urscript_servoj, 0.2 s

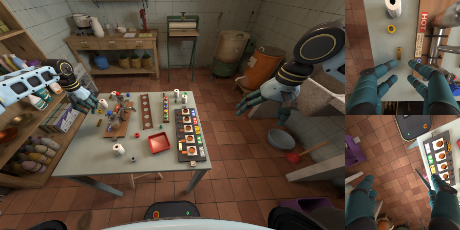R joints 112 77 -90 117 105 -106 -25, 388 -321 255, 0 0 -100, 38 93 0, 112, tips 19 -66 131, 19 66 131, -19 66 131, -19 -66 131. L joints 103 50 -113 62 -76 82 -80, 566 405 125, -1 -1 -100, 1 -100 1, 22, tips 18 19 131, 19 -19 131, -19 -18 131, -19 19 131. Torso joints 711. Base. Head -3 49. Camera 132 -3 558, 66 -3 -75, -5 -100 0
servoj([1.9613, 1.3425, -1.5794, 2.0499, 1.8249, -1.8564, -0.4413]) # right
rq_move(0) # right
set_thumb([0.019, -0.066, 0.131]) # right
set_index([0.019, 0.066, 0.131]) # right
set_middle([-0.019, 0.066, 0.131]) # right
set_ring([-0.019, -0.066, 0.131]) # right
servoj([1.7970, 0.8804, -1.9782, 1.0908, -1.3207, 1.4366, -1.3991]) # left
rq_move(206) # left
set_thumb([0.018, 0.019, 0.131]) # left
set_index([0.019, -0.019, 0.131]) # left
set_middle([-0.019, -0.018, 0.131]) # left
set_ring([-0.019, 0.019, 0.131]) # left
set_torso([0.711])
set_base([0.000, 0.000, 0.0000])
set_head([-0.0452, 0.8521])

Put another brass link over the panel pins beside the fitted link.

servoj([1.6760, 0.8521, -1.9815, 1.0043, -1.3256, 1.3290, -1.4545]) # left
set_index([0.019, -0.018, 0.131]) # left
set_base([0.000, 0.000, -0.0003])
